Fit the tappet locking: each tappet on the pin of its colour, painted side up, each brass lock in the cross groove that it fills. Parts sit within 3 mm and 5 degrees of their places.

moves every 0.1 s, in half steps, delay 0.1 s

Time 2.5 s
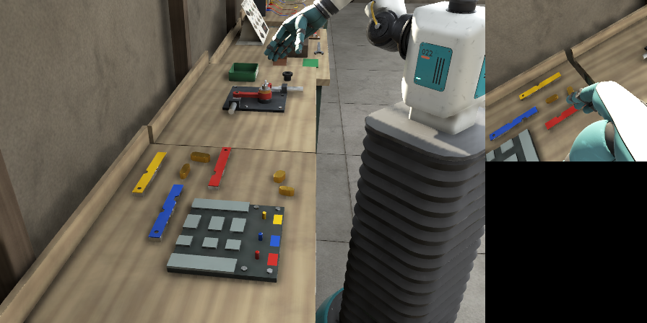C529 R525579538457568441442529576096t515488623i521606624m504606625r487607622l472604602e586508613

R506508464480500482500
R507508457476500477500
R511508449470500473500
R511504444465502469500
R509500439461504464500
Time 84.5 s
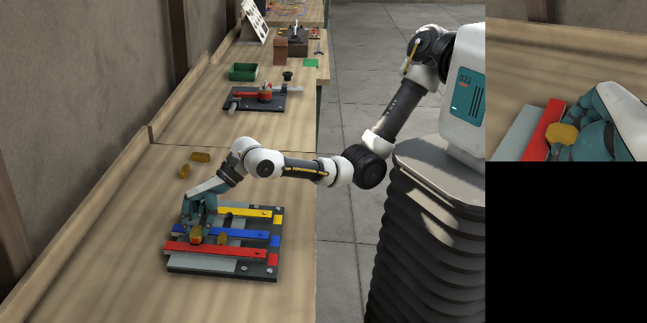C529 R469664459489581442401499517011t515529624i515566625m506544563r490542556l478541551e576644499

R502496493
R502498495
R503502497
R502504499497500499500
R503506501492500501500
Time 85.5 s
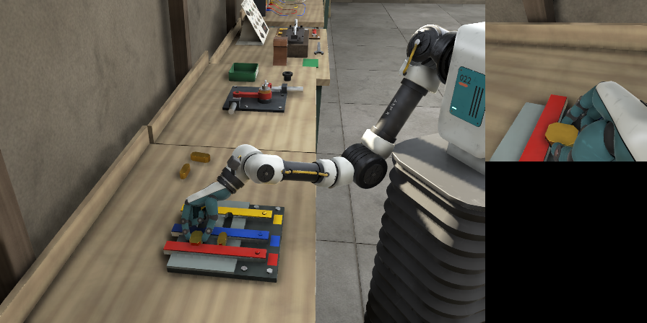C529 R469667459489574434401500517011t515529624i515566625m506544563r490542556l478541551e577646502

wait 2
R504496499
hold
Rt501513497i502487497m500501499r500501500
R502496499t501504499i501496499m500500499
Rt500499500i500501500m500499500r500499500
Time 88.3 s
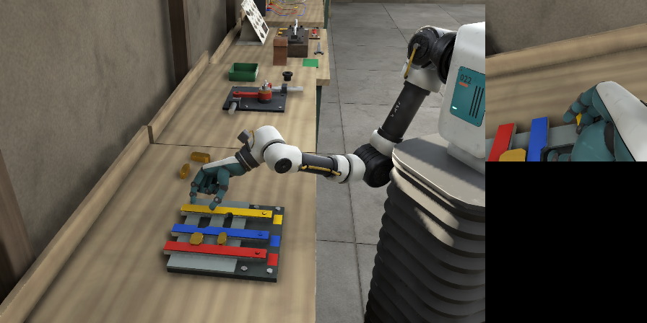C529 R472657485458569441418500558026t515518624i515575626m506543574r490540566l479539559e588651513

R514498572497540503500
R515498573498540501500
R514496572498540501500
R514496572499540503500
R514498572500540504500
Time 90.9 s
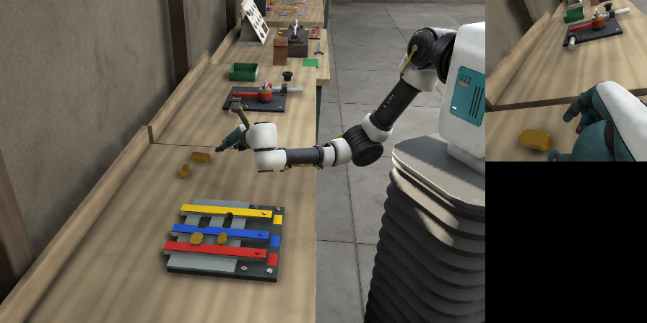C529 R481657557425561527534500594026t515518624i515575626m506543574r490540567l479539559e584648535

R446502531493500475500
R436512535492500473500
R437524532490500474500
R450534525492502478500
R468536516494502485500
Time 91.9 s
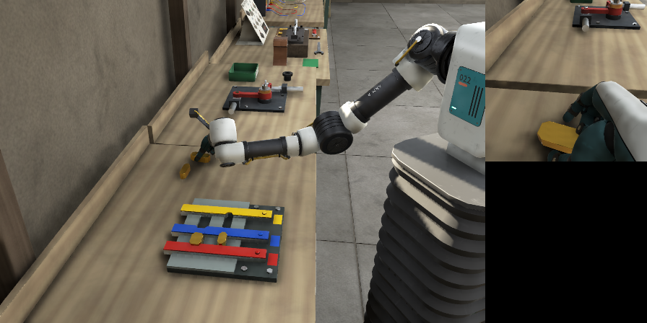C529 R463671568445581521535500594026t515518624i515575626m506543574r490540567l479539559e561635530

hold
R504496499
Rt500505500i500494500
hold
Rt500505500i500494500
Rt500504500i500494500
Rt500504500i500494500
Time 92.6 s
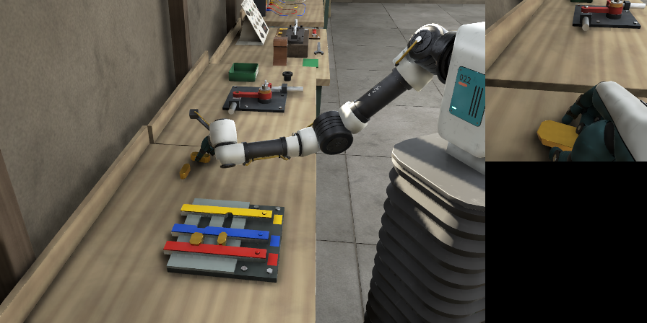C529 R463672568445581521535500594018t515523624i515570626m506543574r490540567l479539559e561635530

Rt500504500i500494500
Rt500504500i500499499
Rt500503499i501494498r500500499
Rt501509498i502487497m500500498r500500497l500500498
Rt501515496i502481495m500500497
Rt501517495i502482494m500500497r500500497l501500497
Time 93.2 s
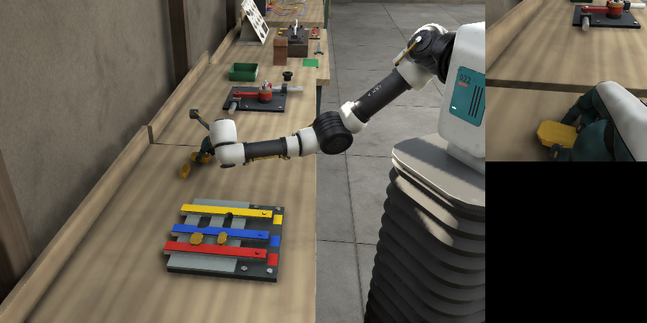C529 R463672568445581521535500594013t515526624i515565625m506543574r490540565l478539559e561635530

Rt502518495i503482494m500500497r500500497
Rm500500497r500500497l501501498
Rm500500497r500500497l501501498
Rm500500497r500500497l500500498
R502492499t501518495m500500497l500500498
R502470499m500500497r500501497l500500498
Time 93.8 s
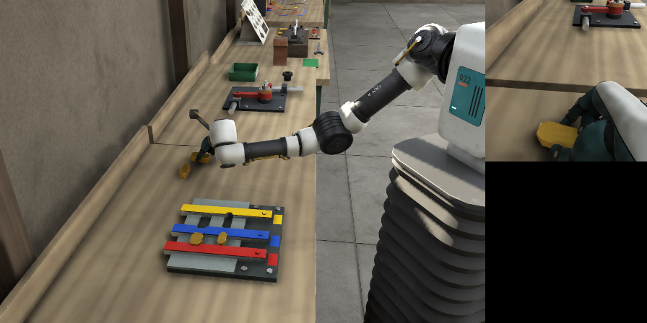C529 R463672568445581521535500594012t515526624i516564626m506543568r490540560l479540554e561635530

R502446495500498500500
R504432481500488500500t503518495m500501498l500501498
R507436463500478500500
R510456447500470500500m500501498r500501499
R511480438500464500500
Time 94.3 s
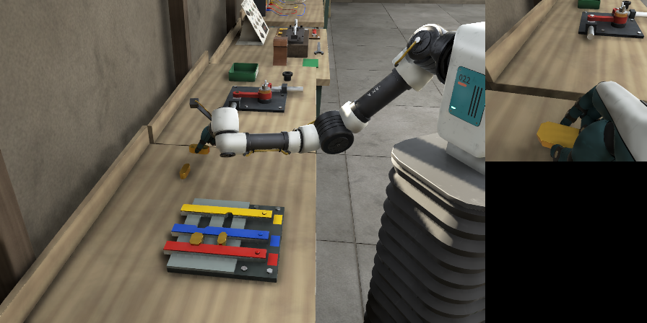C529 R463661564444581516527500596013t515526624i516564626m507544564r490541557l478541551e563636532

R509494434500462500500
R508496435501462502500r499502499l500501500
R508494435501462502500
R509496434498462501500
R510494436498462501500
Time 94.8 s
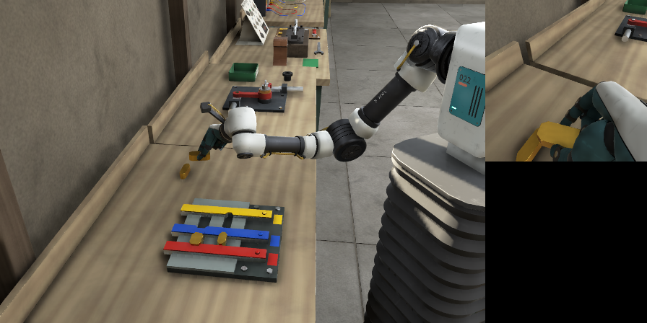C529 R465659546441581497494499600013t515526624i516564626m507545563r490543556l478542551e572642532

R508494437500462500500
R508494435500462500500
R508496435500462500500
R508496435498460501500
R508494435498462501500
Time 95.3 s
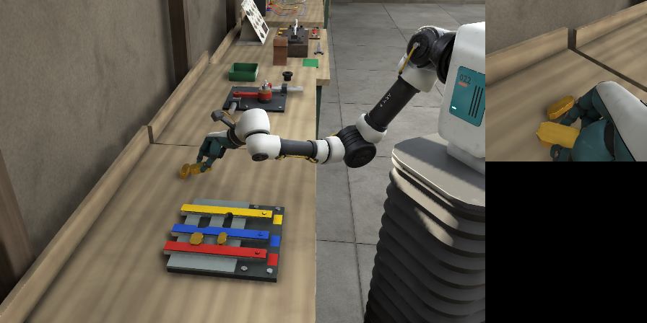C529 R467659529446581477460500592013t515526624i516564625m507545563r490543556l478542551e578646530

R507494433500462500500
R507494433501462502500
R506494436498460501500
R507494433498460501500
R506494436500462500500
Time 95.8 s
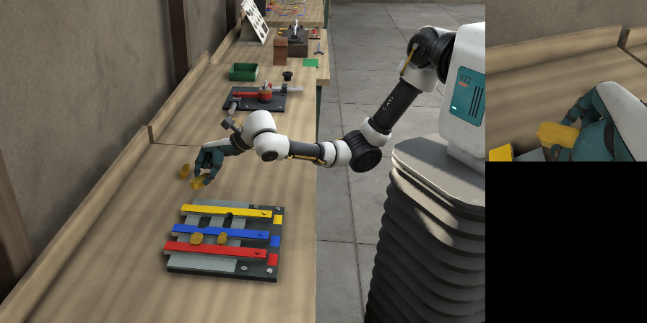C529 R468659511458581459431500572013t515526624i516564625m507545563r490543556l478542551e581648527

R508494435500462500500
R505494434498462501500
R505494434498462501500
R505496434500462500500t503519495i502483495
R506494436500464500500
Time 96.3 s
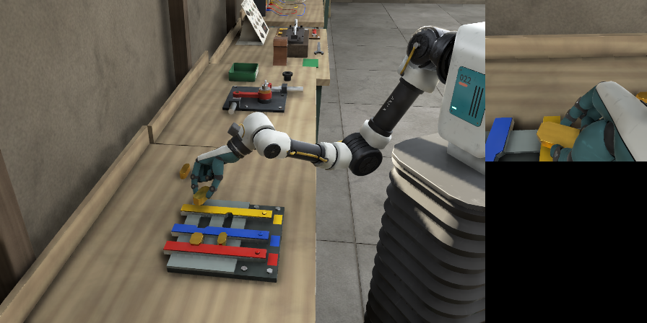C529 R470659493474581447410500544013t515526624i516564625m507545563r490543556l478542551e580648522

R506494442500466500500
R506496453500472500500
R504502466498480501500
R504506477498488501500
R503502490
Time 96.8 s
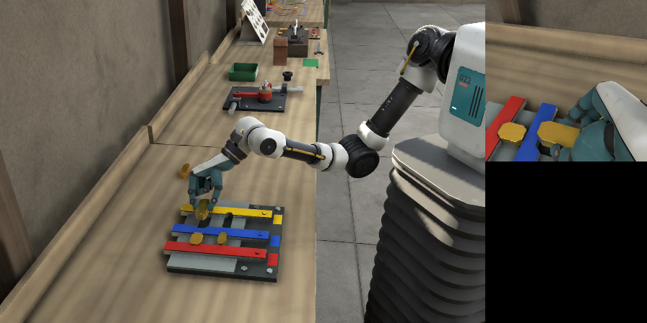C529 R471660479490581442402500517012t515527624i515565626m507545563r490543556l478542551e576646517

R503498497
hold
hold
R502494499508500499500
R503496501515500499500
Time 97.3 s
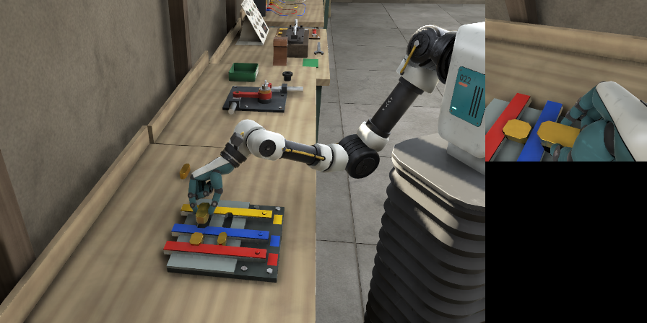C529 R471661478491581442401500516012t515527624i515565626m507545563r490543556l478542551e576646517

R501500502515500499500
R503508501513500499500
R502510499
R502508499
R501504497
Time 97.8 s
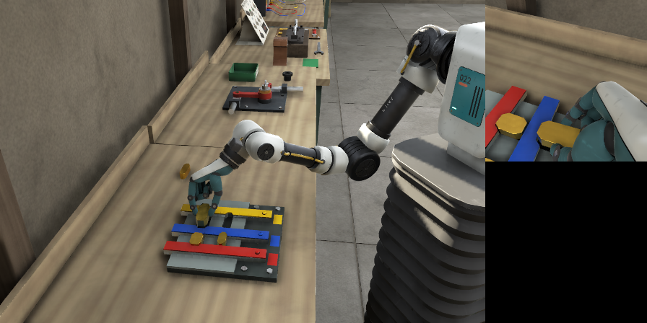C529 R471663479492587451401499515012t515527624i515565626m507545563r490543556l478542551e576646513

R502500495
R502496493
R502496495
R503500497
R502506499498500501500
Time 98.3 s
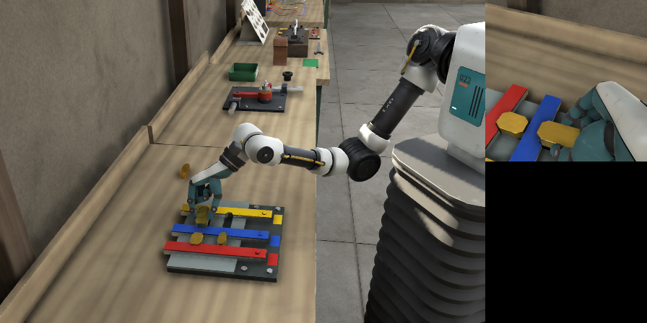C529 R471664478492587451401499516012t515527624i515565626m507545563r490543556l478542551e576646512

R502506499494500500500
R503506501492500501500
R503504503490500502500
R503504503490500502500
R503500501493500503500
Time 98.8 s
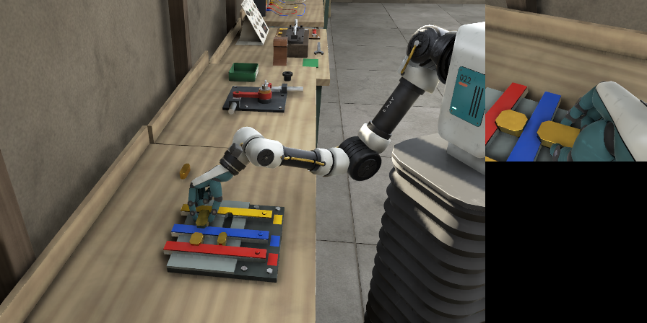C529 R471667478491584446401500515012t515527624i515565626m507545563r490543556l478542551e577647514

R504498500494500502500
R503498501496500501500
hold
hold
Rt501513497i502486496
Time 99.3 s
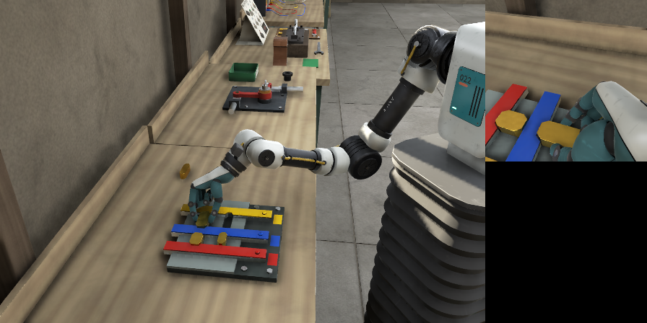C529 R471668478490581442401499515013t515527624i515565626m507545563r490543556l478542551e578647517

Rt501504499i501495499
R504498499t500499500i500501500
Rt500497500i500503500
Rt500496500i500505500
Rt500492499i500510499m500499505r500498504l501498503
Rt499492500i500509499m500498507r500499504l500499503
Rm500499509r500498507l500499504
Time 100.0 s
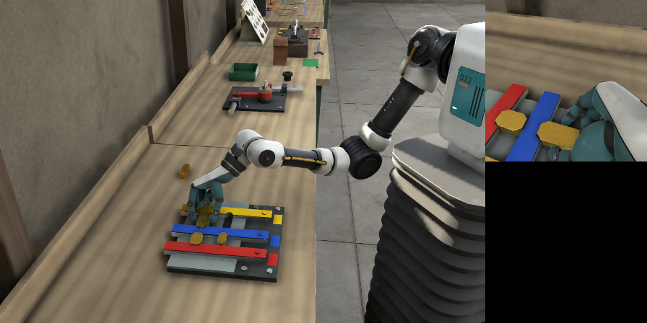C529 R471668478490581442401499515020t516522624i515570626m507544564r490542557l478542552e578647517

Rt499497500i500499500r500500504l500499502
Rm500501504r500500503l500500502
Rt499499500r500500502l501498503
Ri500499500r500500502
Rt499500500r500500502l501499503
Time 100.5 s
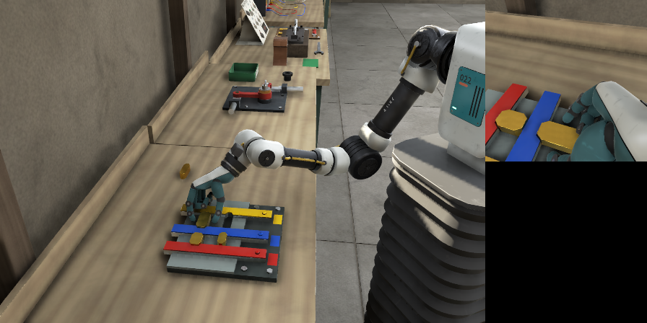C529 R471668478490581442401499515026t516517624i515573625m507544574r490541564l478539558e578647517

R502492499t499504500i500498500m500500501r500499502
R502470499t499505500
R500448506t500502500i500498500
R496444536498500501500t501507499i501492499m500500498r500500498l500500499
R492454569496502500500t500499500i499500500m499500500r500500499l501500500
R488472599494502500500t500506499i500495499m500500499l500500499
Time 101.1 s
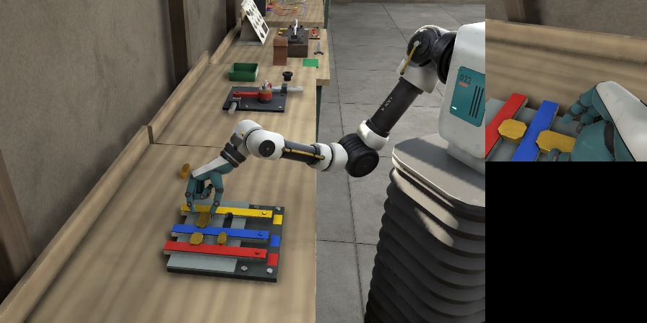C529 R471660481490581442401499516020t515522624i515570625m507544574r490540566l479539559e576646520

R487490612492502501500t500499501i500503501m500500501r500500501l500500501
R486498616492502501500
R487496614493502503500
R487496612493502503500t500499500
R487496612494502502500
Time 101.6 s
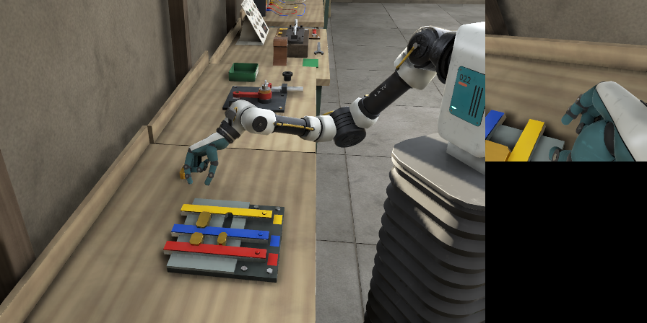C529 R466657512488576436402500517019t515523625i516571626m506543574r490540566l478539560e575635555

R486496615494504500500
R486496615492504501500
R486498615493502503500
R486498615494502502500
R487496606494502500500
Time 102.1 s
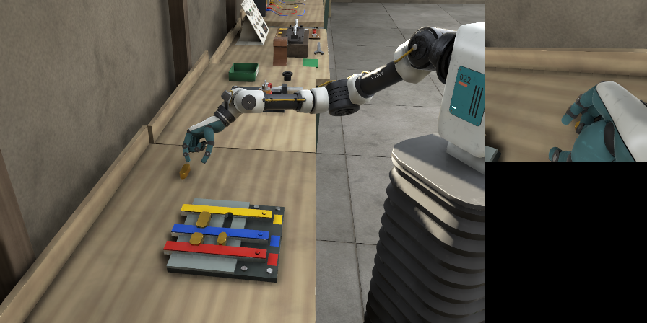C529 R462657540486572432402500519020t515522624i516571626m506543574r490540566l478539560e574622569

R489496594494502500500
R492496574494502502500
R495496555
R500496528
hold
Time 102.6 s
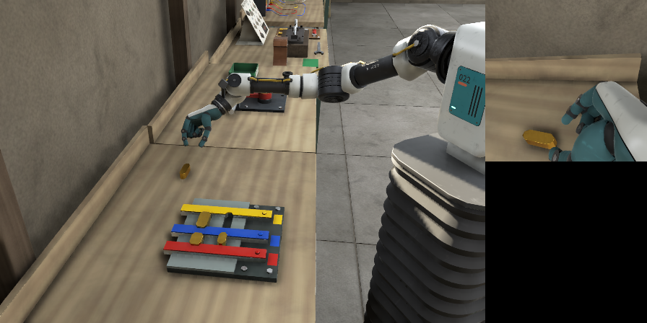C529 R458657563485568429402500521020t515522624i516571626m506543574r490540566l478539560e567614570

hold
hold
hold
R494498472502500499500
R484504446504500499500
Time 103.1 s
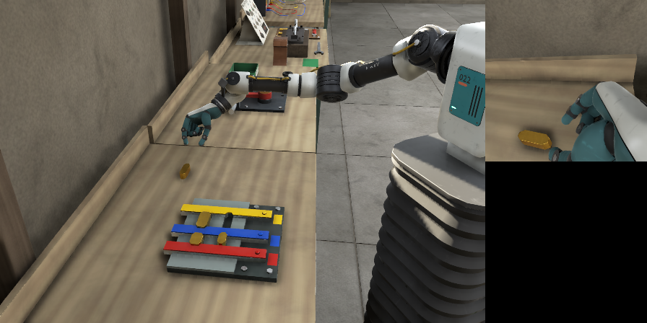C529 R458657564485569429402500521020t515522624i516571626m506543574r490540566l478539560e566613570

R477518428506500498500
R476532426506500500500
R483544442504500500500
R490548467
R498540484502500499500
